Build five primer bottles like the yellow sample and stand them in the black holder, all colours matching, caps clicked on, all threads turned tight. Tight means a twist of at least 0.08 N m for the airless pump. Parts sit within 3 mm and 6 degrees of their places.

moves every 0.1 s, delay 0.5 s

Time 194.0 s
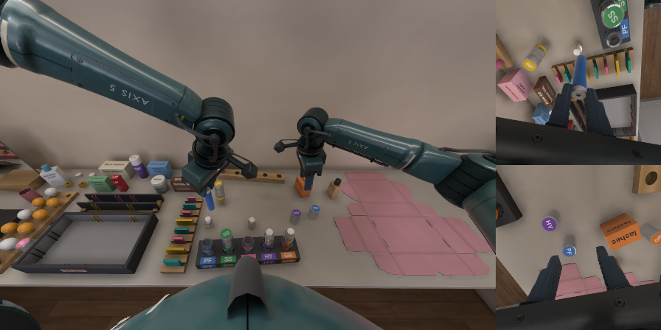C541 R547602346515599499500501600048e597552299 L471583318474596515452501412019e424489294 E500541

R512500527501481497500 L500518499
R512500529501480498500
R512501528501481498500 L500500500
R512502528502481498500
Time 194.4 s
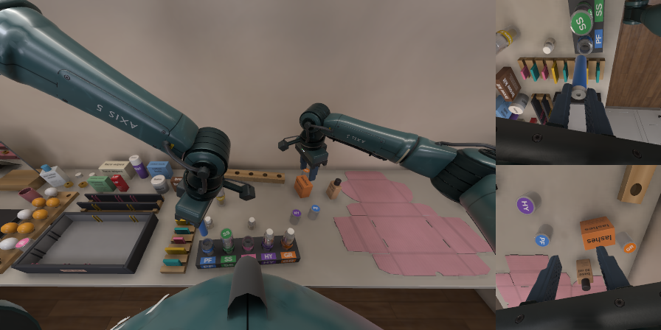C541 R552602357517599505473500596048e596550300 L468590304471595508475500403019e426488294 E500541

R511503527502481498500
R510504524502481498500 L500500500500499500500
R508505521502481499500 L500500500
R507507519502481499500
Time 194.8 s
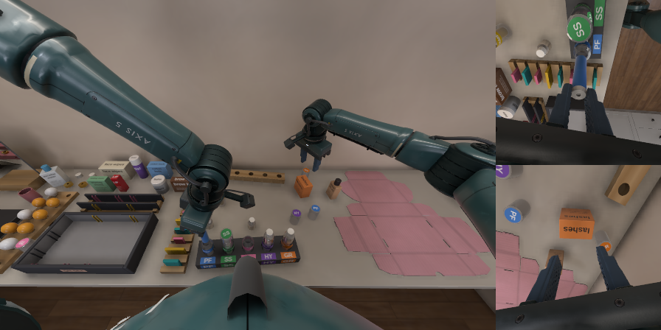C541 R557603368518598510447501585048e593548302 L468596303471595507479500402019e430491297 E500541

R507508517502481498500
R506509515502480498500
R504510512502480499500
R503513510502481499500
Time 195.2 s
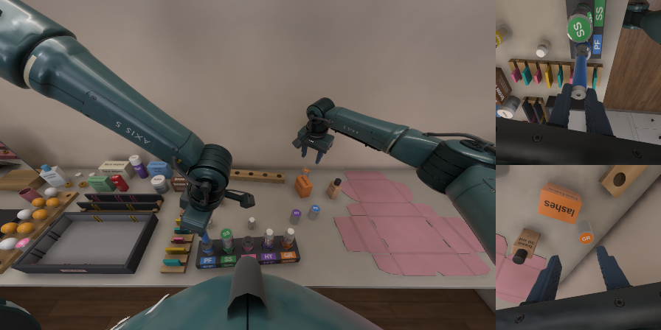C541 R562604380516597518424500565048e590548304 L468596303471596506479500402019e430491297 E500541

R502517507502483499500
R501522505502486500500
R501528503501492500500
R501531501501497500500
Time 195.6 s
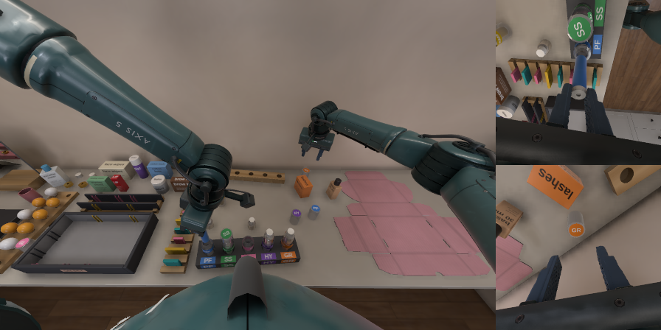C541 R565608386511596524408500540048e589549304 L468596303471595506479500402019e430491297 E500541

R499521500
R499508500
hold
hold
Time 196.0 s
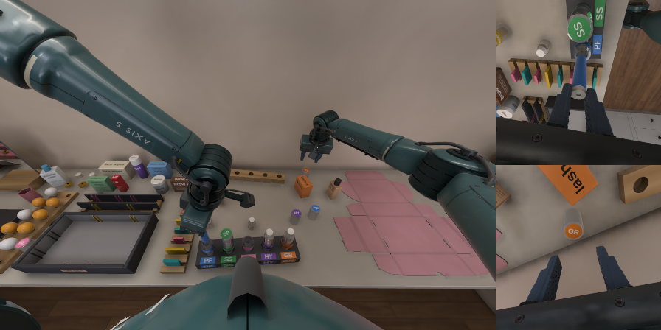C541 R565616388506596528402500522048e589552304 L468596303471595506479500402019e430491297 E500541

R501517498 L499502501499500500500
R502532496 L499504501498500500500
R501535497 L499506501498500500500
R500526500 L500507501
R500514500 L500507500
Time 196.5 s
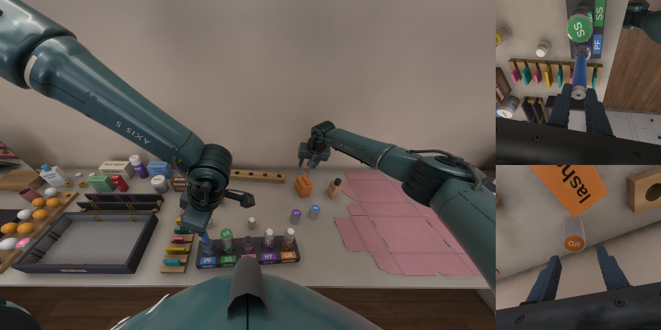C541 R565623389506595529402500521048e587556304 L468596303471595506479500402019e430491297 E500541

L500506500
R501500500 L500504500
L500502500
hold
